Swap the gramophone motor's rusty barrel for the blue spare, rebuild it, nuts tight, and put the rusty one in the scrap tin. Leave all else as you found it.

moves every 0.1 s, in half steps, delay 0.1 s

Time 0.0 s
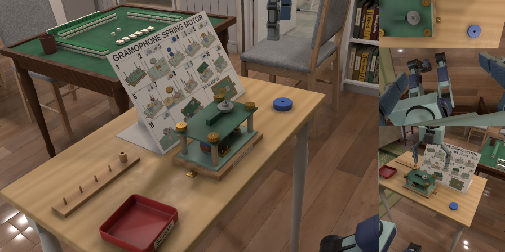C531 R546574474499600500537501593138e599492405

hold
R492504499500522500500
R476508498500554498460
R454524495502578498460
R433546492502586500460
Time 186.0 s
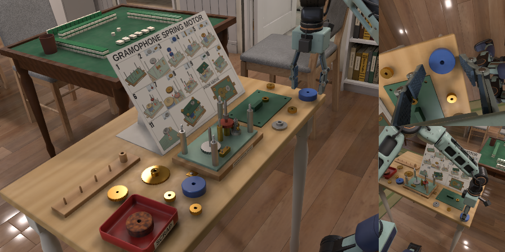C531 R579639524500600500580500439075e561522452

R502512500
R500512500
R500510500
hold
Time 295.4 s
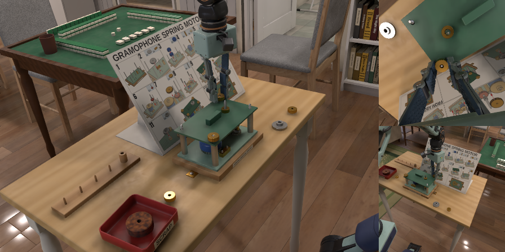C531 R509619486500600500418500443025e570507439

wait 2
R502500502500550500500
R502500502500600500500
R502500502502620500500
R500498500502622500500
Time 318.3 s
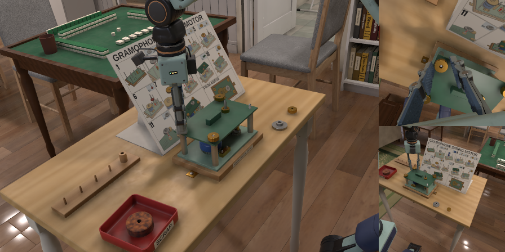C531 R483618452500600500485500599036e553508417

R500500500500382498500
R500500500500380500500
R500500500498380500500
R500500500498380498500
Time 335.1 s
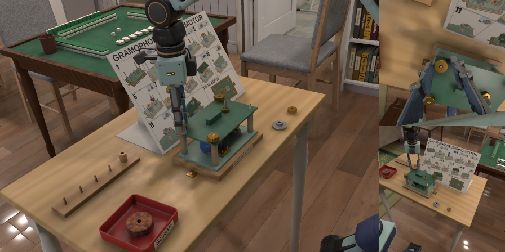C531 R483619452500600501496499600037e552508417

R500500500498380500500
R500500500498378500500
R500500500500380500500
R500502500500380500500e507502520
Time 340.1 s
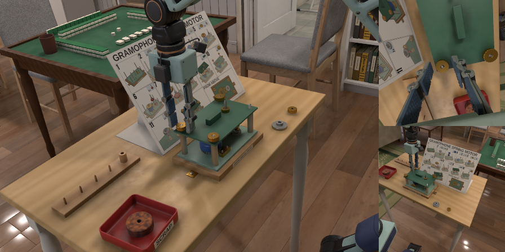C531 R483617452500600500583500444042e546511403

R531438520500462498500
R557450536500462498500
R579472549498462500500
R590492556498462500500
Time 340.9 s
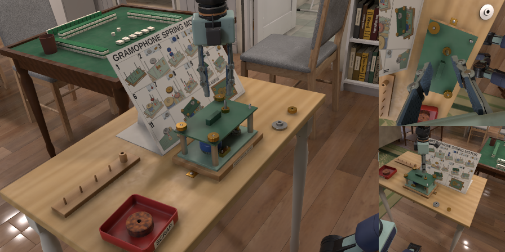C531 R510606469499600500600501498042e565500411

R588532554500462498500
R590536554500462498500
R588538554500462498500
R586544552500462498500
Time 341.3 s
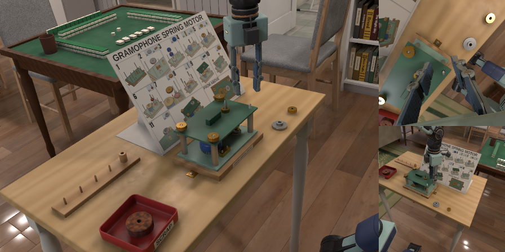C531 R529612481500600500596500526042e569499417

R584548553500462500500
R584550551500462500500
R584552551502462500500
R577560547502462498500e497522552
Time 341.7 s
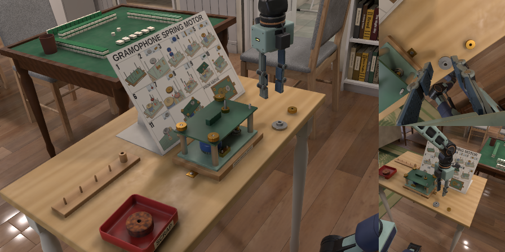C531 R548623493500600499585501553042e571501427

R569564543500462498500
R548558531500464500500
R529546518502468500500
R510526505502480500500
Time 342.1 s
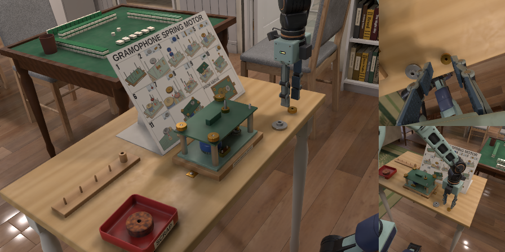C531 R562636502500600499567501574042e572506439

hold
R500500500
hold
hold
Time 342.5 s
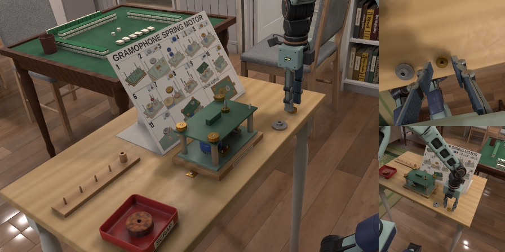C531 R563639503500600500560500580042e572508442

R500502500
R498504502
R498508502
R500508500
R500510500
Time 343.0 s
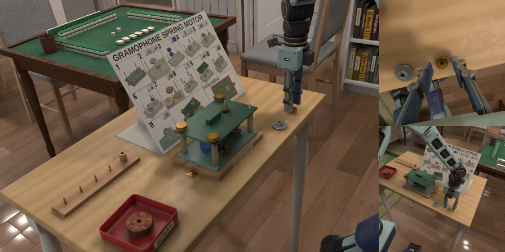C531 R563640503500600500561500580042e572508442

R500510500
R500508500
R500508500
R500508500
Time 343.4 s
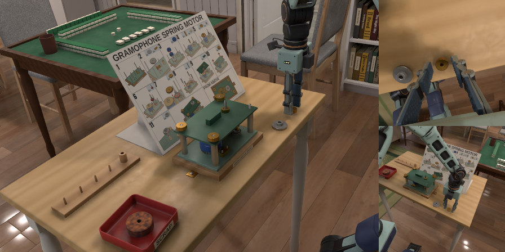C531 R563642503500600500561500580042e571509443

R500508500
hold
hold
hold
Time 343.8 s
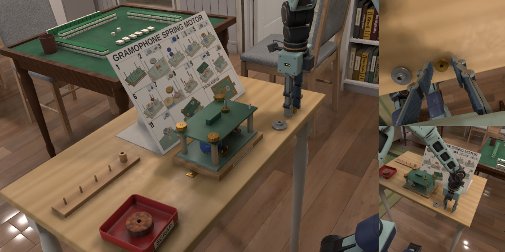C531 R563644503500600500561500580042e571510444

R500500500500500500474
hold
hold
hold
hold
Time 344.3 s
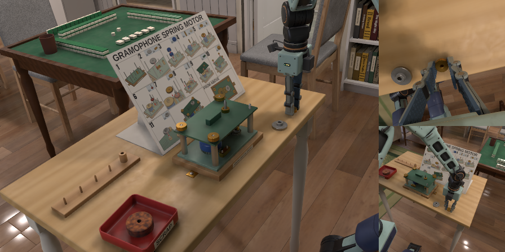C531 R563644503500600500561500580026e571510444

hold
hold
hold
R496482498500478500500
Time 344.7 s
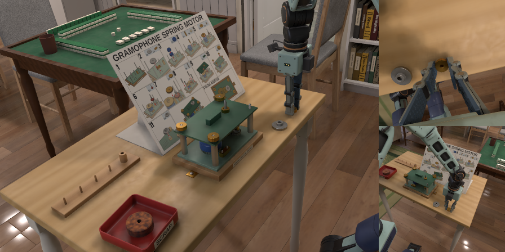C531 R563644503500600500561500580025e571510444

R491464493500452500500
R477448480500422500500
R462444466498402498500
R451442457498392498500
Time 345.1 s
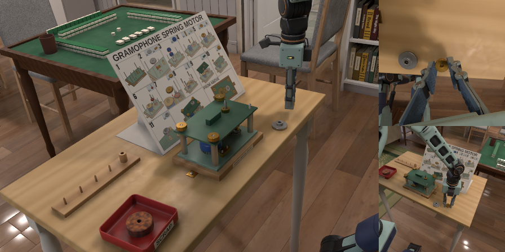C531 R560635500500600501522499598025e575506440

R443446452498388500500
R441450450498390500500
R440452446498390500500
R440456446498390500500
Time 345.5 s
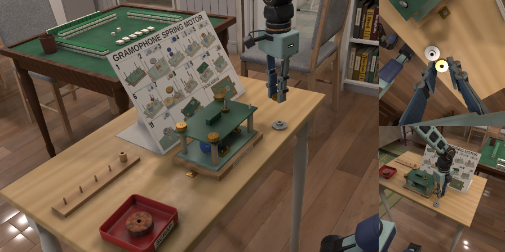C531 R547624490500600501442500581025e580499431

R438458446498388500500
R436462446498392500500
R438466448498390500500
R451476457498390500500
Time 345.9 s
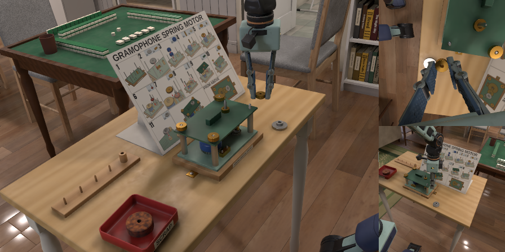C531 R534615477500600501401500512025e583496424

R462488468498396500500
R479500483498426500500
R494508494498458500500
hold
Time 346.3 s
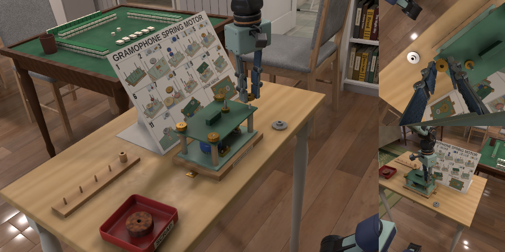C531 R527613472501600501414501449025e583496423

R500502498500496502500
R500500498
R500500500500500500500
hold
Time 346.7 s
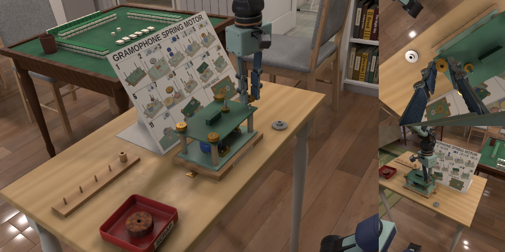C531 R528613471500600500416500445025e583496423

R500502502
R502506502
R502510502
R502510500
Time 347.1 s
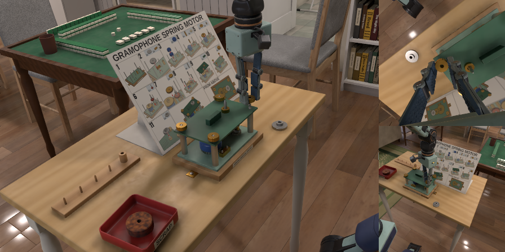C531 R528614472500600500416500445025e583496424

R500510500
R500510500
R500512500
R500512500
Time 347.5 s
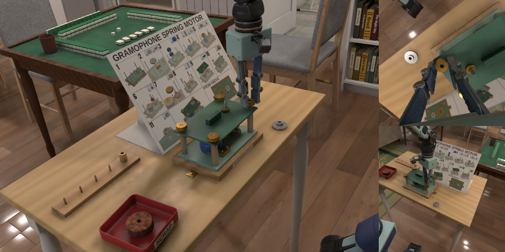C531 R528617472500600500416500445025e582497425

R500510500
R502510500
hold
R500500500
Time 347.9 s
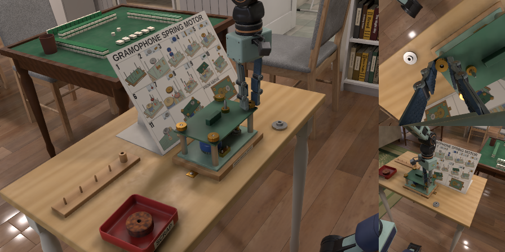C531 R528618472500600500416500445025e582497425

hold
hold
hold
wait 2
R502500502500550500500
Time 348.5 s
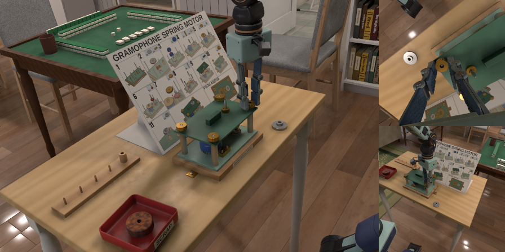C531 R528618472500600500416500445025e582497425

R502500502502600500500
R502500502502618498500
R502500502500618500500
R502500502502622500500
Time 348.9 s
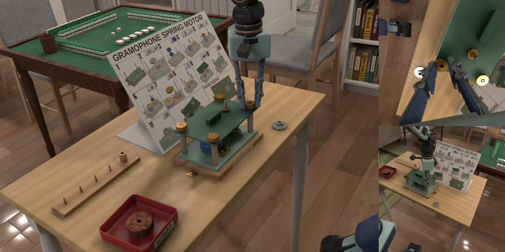C531 R528618472500600500401500512025e581497424

R500500502502620498500
R500500502502620500500
R502500502502620500500
R502500502502620500500
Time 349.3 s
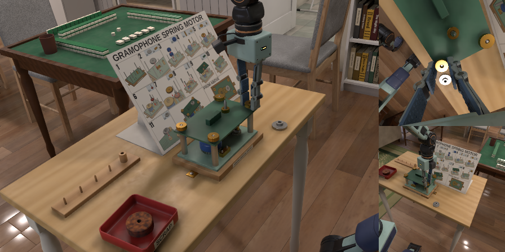C531 R528618472500600500448500585025e578497421

R502500502502620500500
R500500502502620500500
R500500502502618500500
R502500502502620500500
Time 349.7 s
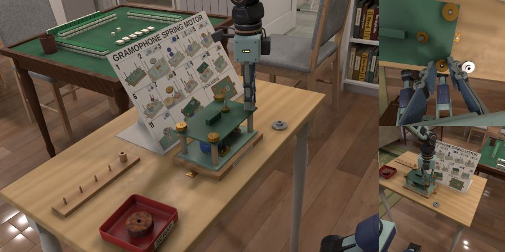C531 R528618471500600499534500594025e576497420

R502500504504620500500
R502500504504620500500
R502500504502620500500
R502500504502620500500
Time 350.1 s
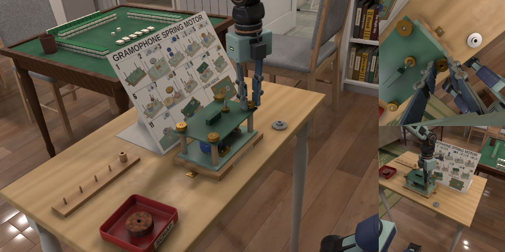C531 R528618471500600500595500532025e574497417

R502498504502622500500
R502498504502620500500
R502498504502620498500
R502498504502620498500
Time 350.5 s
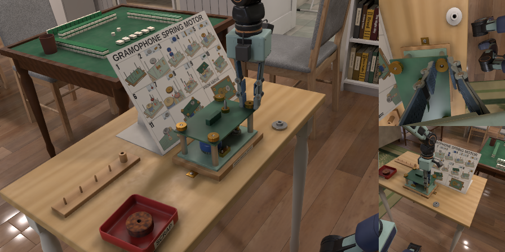C531 R528618471500600499584500446025e571498415

R502498504504620500500
R502498504504622500500
R502498504502620500500
R502498504502620500500
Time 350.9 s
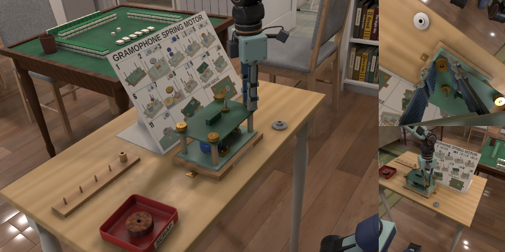C531 R527618471500600499509499400025e568498412

R502498504502612500512
R502498504502570500500
R502498504502518498500
R500500500502456498500
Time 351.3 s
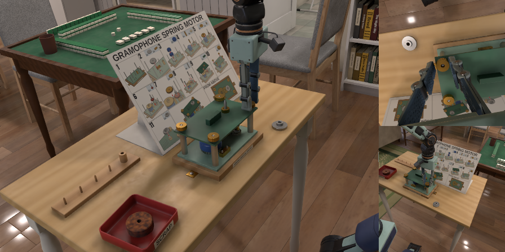C531 R528618472499600500448499415036e564500409

R500502498500406498500
R502500500498384500500
R500500500498380500500
R500500500500380500500
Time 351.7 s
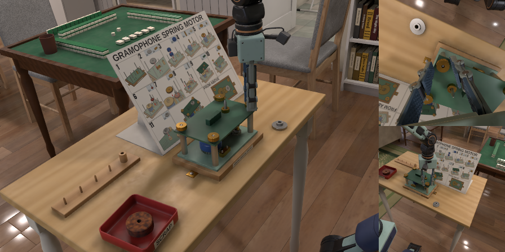C531 R528618472500600500513500401037e567499411

R500500500500380500500
R500500500498380498500
R500500500498380498500
R500500500498380500500
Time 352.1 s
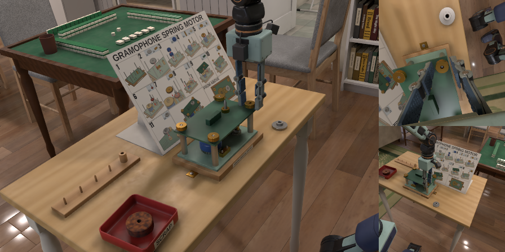C531 R528618472500600500586500448037e571498414

R500500500498380500500
R500500500500382500500
R500500500500380500500
R500500498498382500500
